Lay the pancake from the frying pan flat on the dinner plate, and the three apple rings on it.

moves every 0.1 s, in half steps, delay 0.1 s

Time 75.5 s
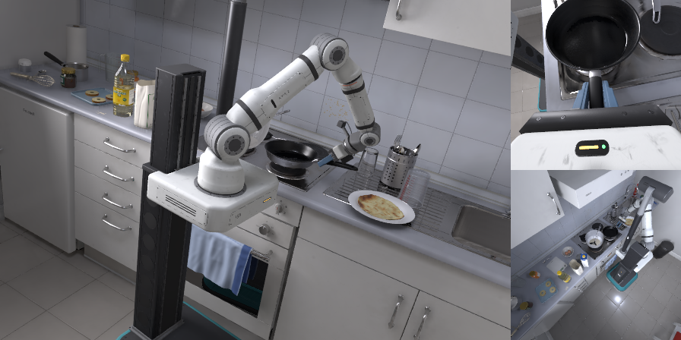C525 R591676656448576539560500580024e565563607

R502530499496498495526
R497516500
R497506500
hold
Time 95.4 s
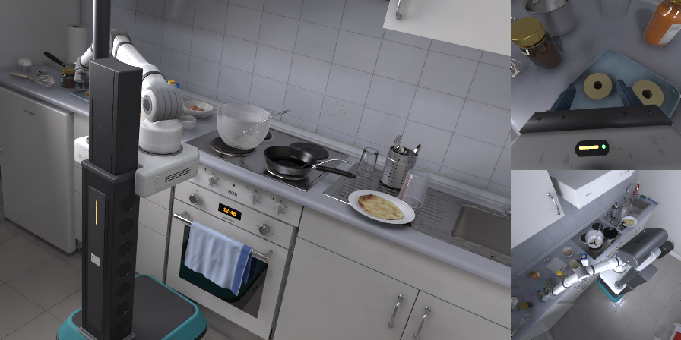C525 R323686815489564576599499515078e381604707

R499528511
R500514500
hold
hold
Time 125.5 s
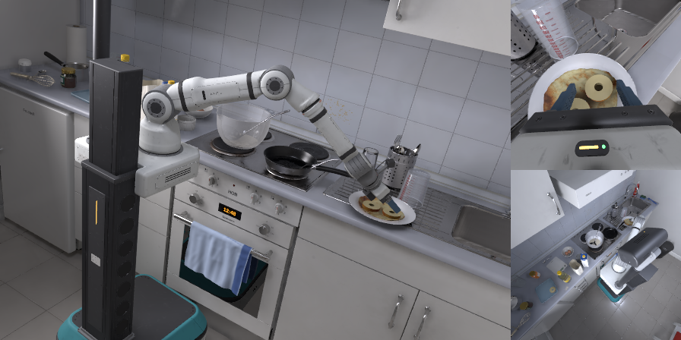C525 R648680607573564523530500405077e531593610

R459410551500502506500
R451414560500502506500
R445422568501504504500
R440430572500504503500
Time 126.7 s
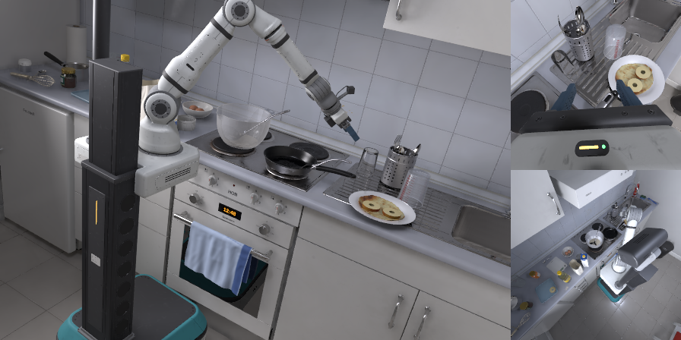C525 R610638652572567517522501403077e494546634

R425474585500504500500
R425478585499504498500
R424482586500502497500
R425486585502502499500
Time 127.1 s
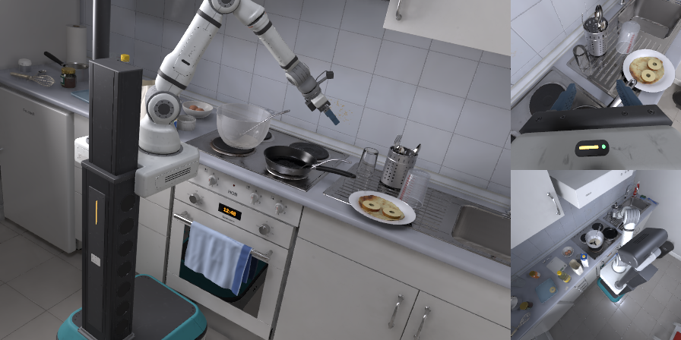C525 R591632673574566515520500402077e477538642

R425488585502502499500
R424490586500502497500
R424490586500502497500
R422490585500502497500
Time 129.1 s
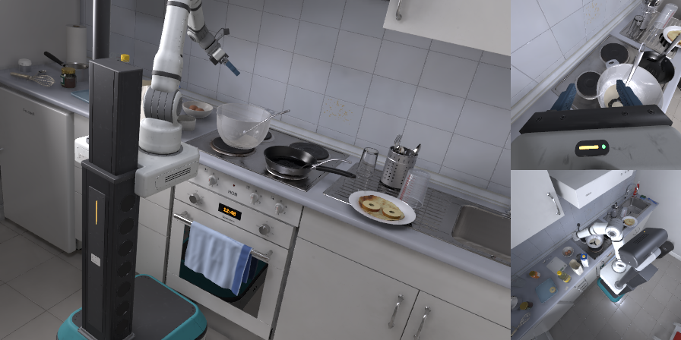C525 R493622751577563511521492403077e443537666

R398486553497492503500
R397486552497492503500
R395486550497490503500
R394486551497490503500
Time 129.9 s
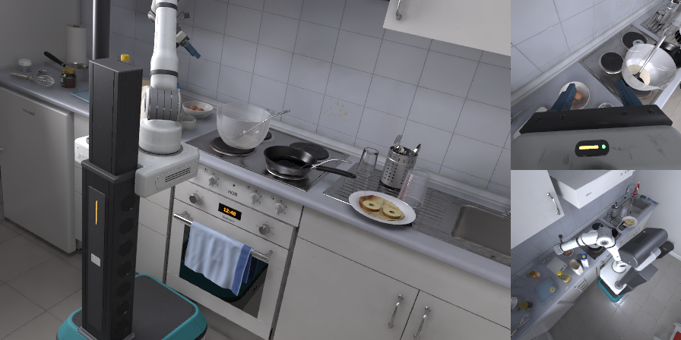C525 R450616771573566519534488407077e430542677

R392490543500486503500
R390492541500486503500
R388496538500484506500
R387500537500484506500
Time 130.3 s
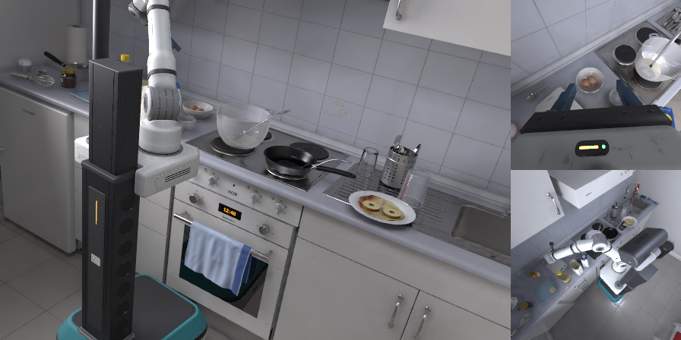C525 R426614781569568525544488411077e420547683

R387504534501484504500
R387508534503484503500
R387514531503482503500
R387522528503482503500
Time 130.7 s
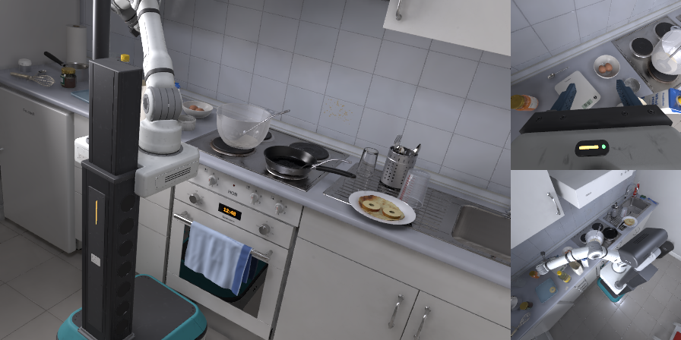C525 R401615788563570534555490417077e410554688

R389530524503484503500
R391538520504484502500
R395548516504484502500
R400558509504486502500
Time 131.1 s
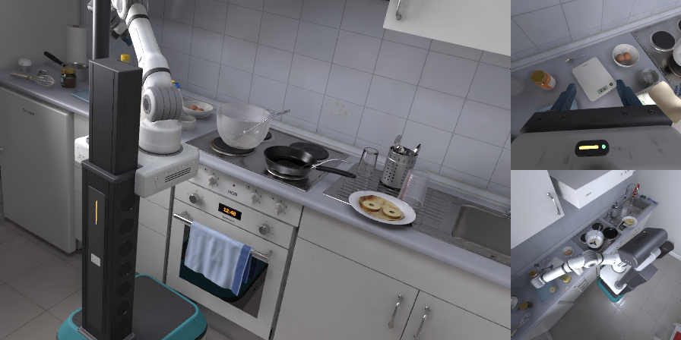C525 R376623793558570543565493424077e398565693

R405566505506486500500
R409572504506486500500
R415578499506488500500
R422586495506490500500
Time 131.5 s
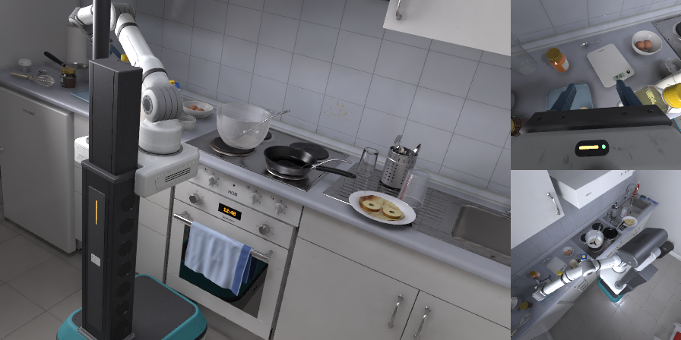C525 R356637794553568550572495431077e386577695

R428592493506490500500
R433594489506490500500
R440598485506490500500
R447598485506490500500
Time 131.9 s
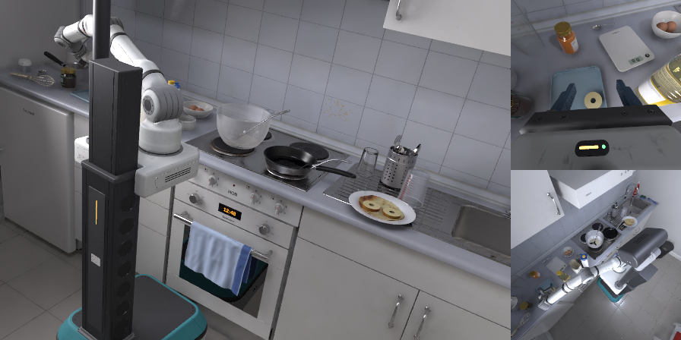C525 R340658792549566557577498436077e376590696

R457598484503490500500
R467592483503492500500
R478576487
R488556492501498502500
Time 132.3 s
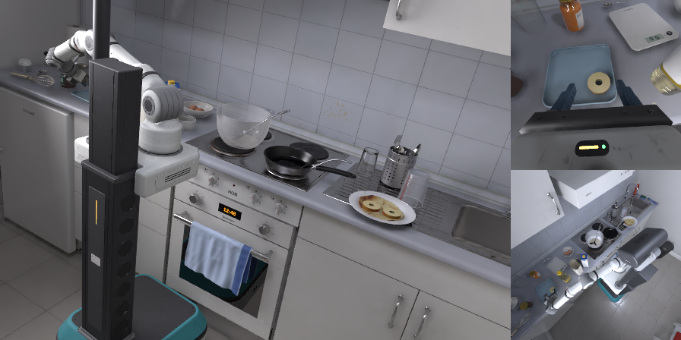C525 R331680788546564561580500440077e368605695

R495530497
hold
hold
hold
R510514515
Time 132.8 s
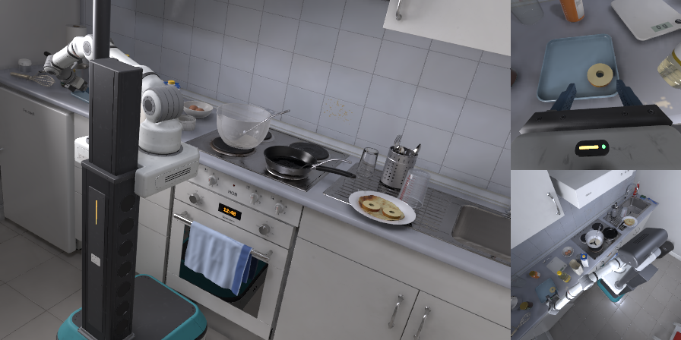C525 R330684787545564562581500441077e367608696

R516528528
R514534525
R508528512
R508518509
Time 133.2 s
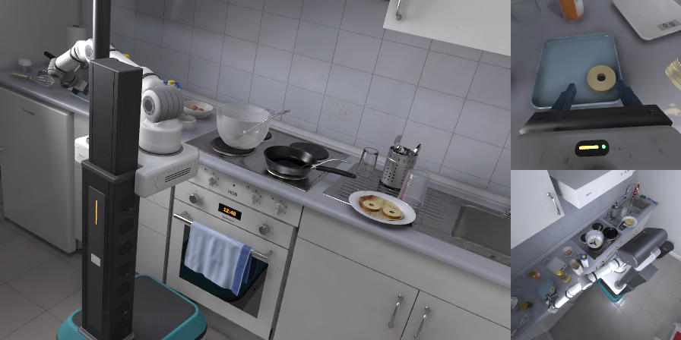C525 R333689792545564562581500441077e368613698

R511510516
R517504523
R517500523
R515502521500498500500
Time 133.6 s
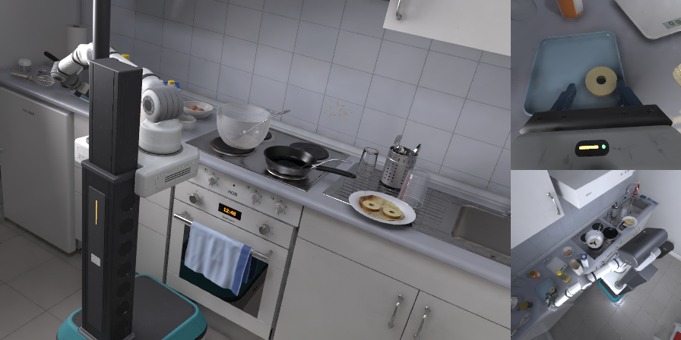C525 R336691796545564562580500441077e370616701

R514504520
R510502512
hold
hold
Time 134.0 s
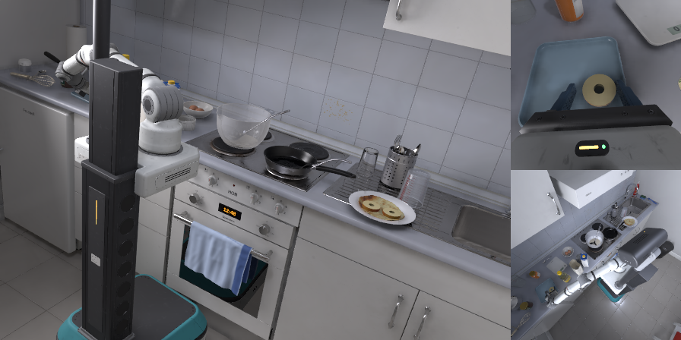C525 R338692799545564562581500441077e371616702

R499500498500500500495
R500500500
hold
R500500500500500500495
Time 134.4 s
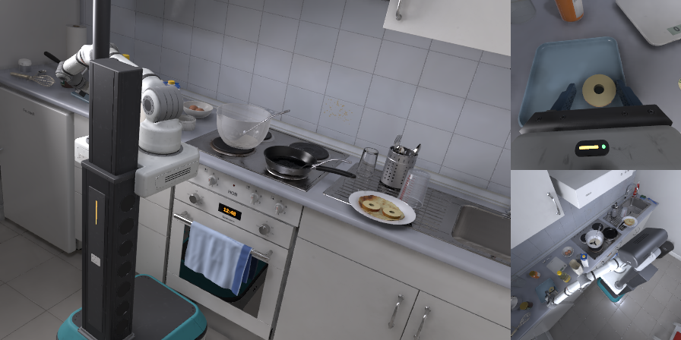C525 R338692799545564562581500441072e371616702

hold
R500500500500500500495
hold
R500500500500500500495
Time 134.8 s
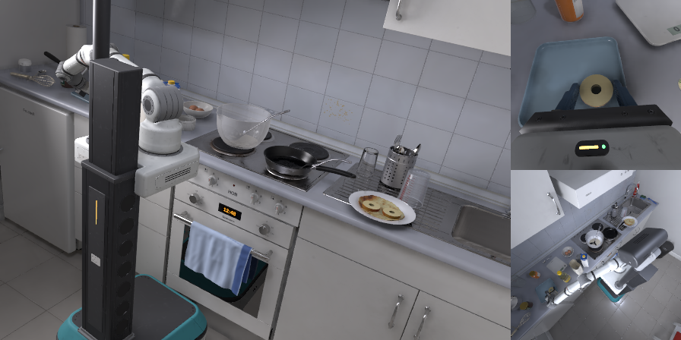C525 R338692799545564562581500441065e371616702

hold
R500500500500500500495
hold
R500500500500500500505
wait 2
R501468502
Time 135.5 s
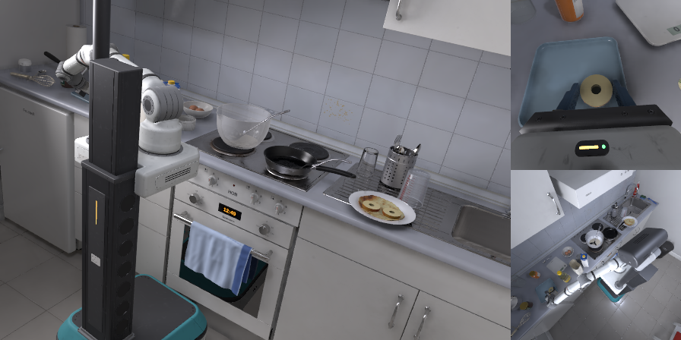C525 R338692799545564562581500441062e371617702

R507436508
R520412523
R535410538497502500500
R549410548
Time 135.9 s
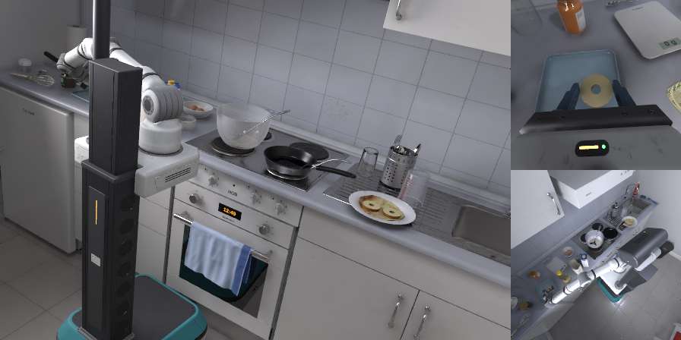C525 R340680801545564562581500441062e373609702

R559414550499502498500
R566416546499502498500
R570420542497504500500
R577422537
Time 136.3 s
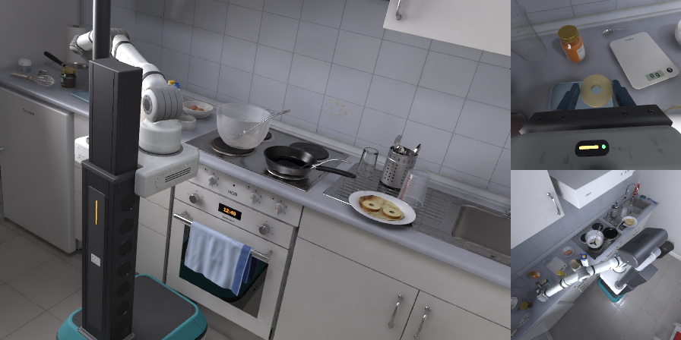C525 R354659813546565560580498440062e383598707

R581424533499504498500
R587426525499504498500
R589430518499504498500
R595434506498506501500
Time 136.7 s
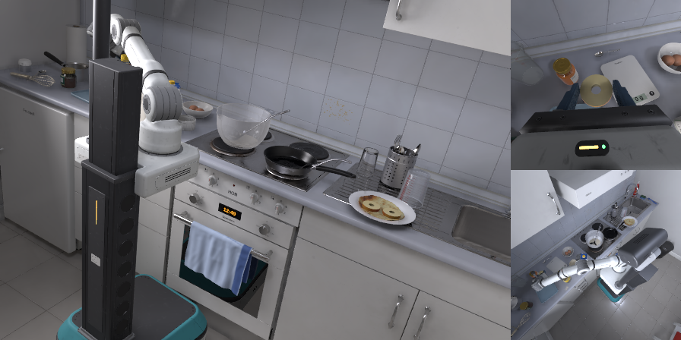C525 R372643819548566558578497438062e394586708

R598438498497506500500
R600444488499506498500
R602450481499508498500
R603456473498508501500
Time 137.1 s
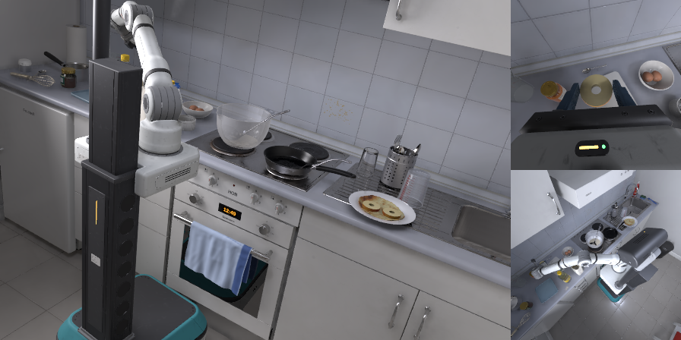C525 R394631818551566555575496434062e406571704

R604462464498508501500
R605468457499508498500
R604472453499508498500
R602480450498508501500
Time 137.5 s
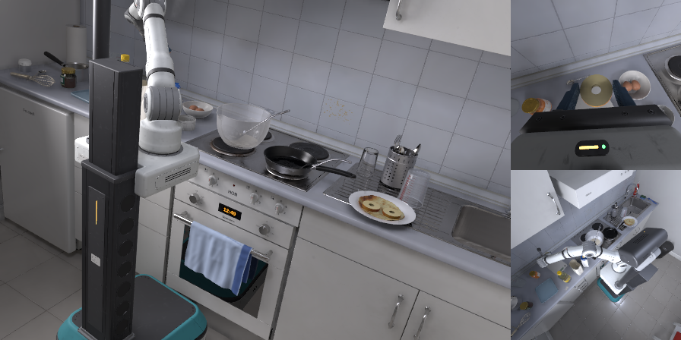C525 R417623810554567551572496430062e418557695

R602484447498508501500
R602488444499508498500
R600492441499506498500
R598496440500506500500
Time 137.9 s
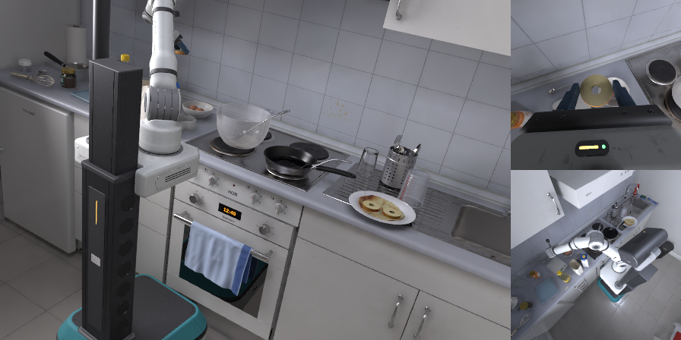C525 R439620799556567548568495427062e428547685

R599498437500506503500
R599500437498506501500
R596502437500506500500
R594504435500506500500
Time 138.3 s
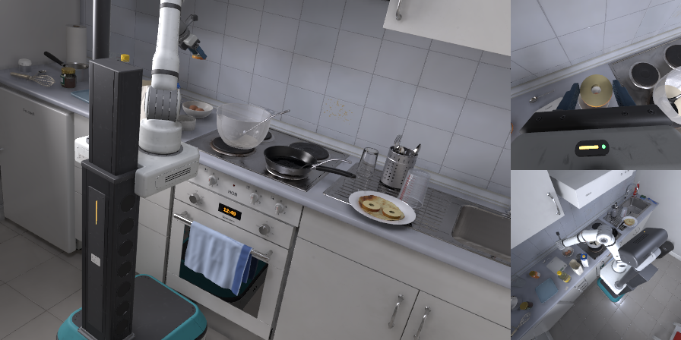C525 R458620787557568546566496425062e435541676

R596506434501506502500
R596508434
R594508435500504500500
R593508433500504500500
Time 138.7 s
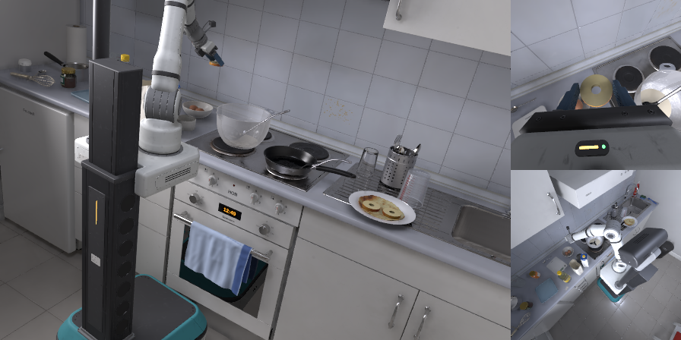C525 R479621773558568545563497422062e442536665

R593508433500504500500
R595508432503504500500
R593508433
R593508433
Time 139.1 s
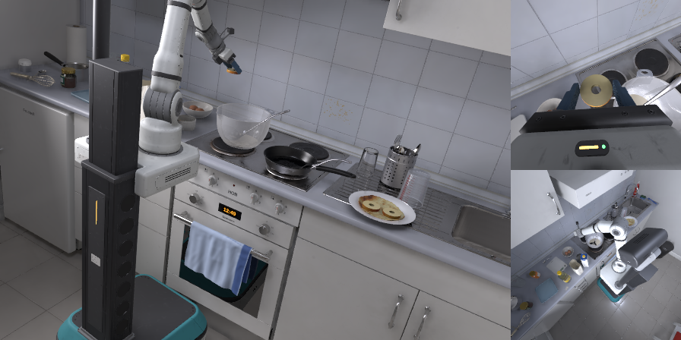C525 R502624757559567544561499421062e448533654

R593506433
R592506432
R591506430502500499500
R589504429
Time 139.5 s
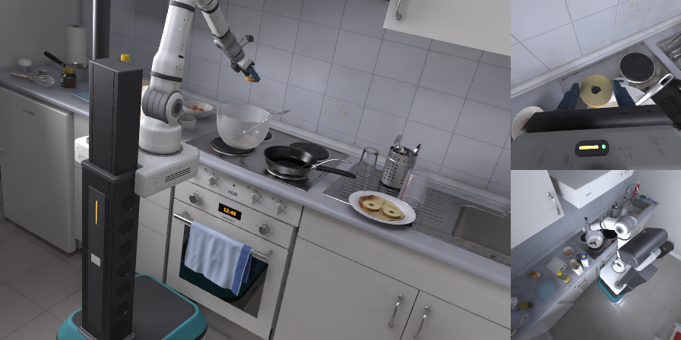C525 R522625742559567544561499421062e451533649

R589504426
R589504426500500500500
R587504426500498500500
R585504424
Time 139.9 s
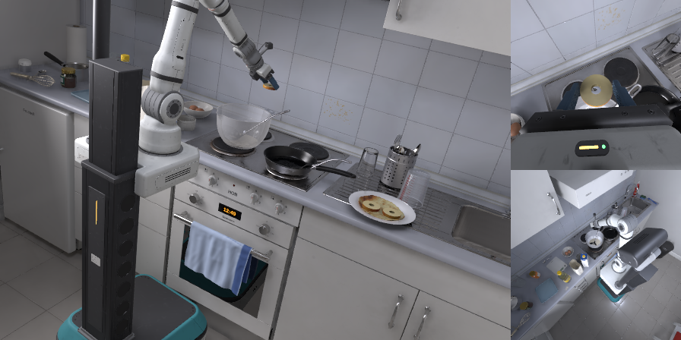C525 R540626728559567545562499421062e454532646

R584502423500498500500
R584502423
R583502421500498500500
R581502420500496500500
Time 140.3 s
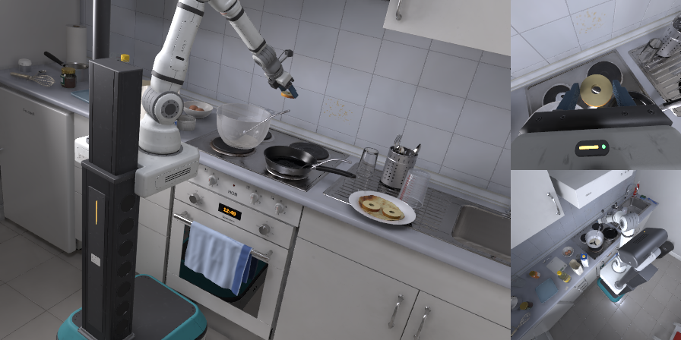C525 R558627711558567547563499422062e461533644

R579502417
R579506417499498498500
R579506417499498498500
R578508415502496499500
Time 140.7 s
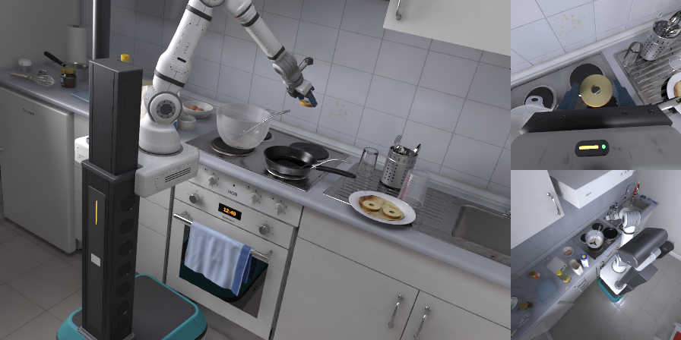C525 R578629691556567548565499424062e474536640

R576510414
R576512417500498500500
R577516418500496500500
R577520418
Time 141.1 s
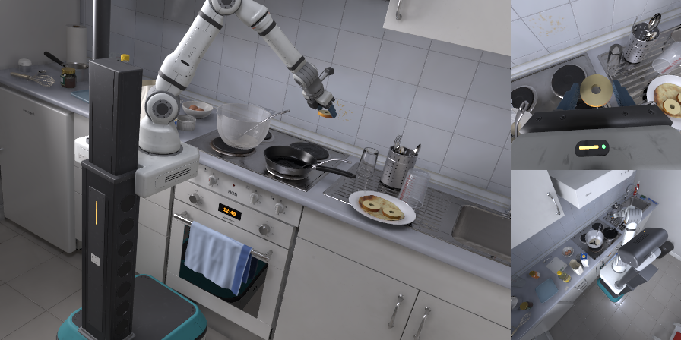C525 R595631673555567550568500426062e487542635

R577522418500498500500
R578526422500496500500
R580532424502496499500
R578538425502498499500
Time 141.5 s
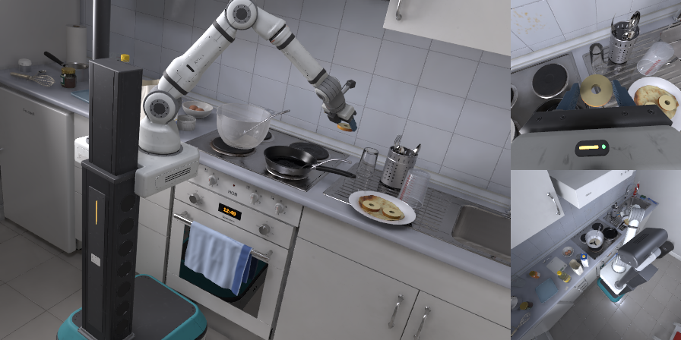C525 R612637656553567552570500429062e503552627

R575544428502498499500
R575550433502496499500
R574558436502496499500
R573566440500496497500
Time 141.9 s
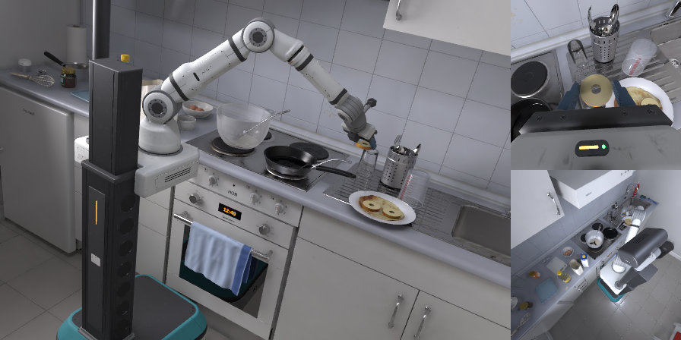C525 R626645642552566554572501430062e514563621

R568572444500496497500
R563580454
R560588462503498497500
R549590474503496497500
